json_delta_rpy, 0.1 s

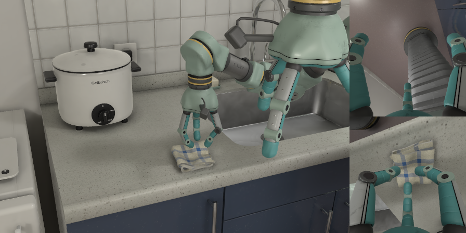R 389 -466 913, 0 0 -100, 68 -73 0, 32, tips 0 -24 147, 20 12 146, -21 12 147. L 451 -22 1166, 0 0 -100, 0 -100 0, 142, tips 0 82 147, 71 -41 147, -71 -41 147. Camera 784 371 1398, -33 -85 -41, -93 37 0

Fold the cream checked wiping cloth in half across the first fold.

{"right": {"position": {"x": 0.1, "y": 0.3, "z": -2.3}, "grip": 0.23}}
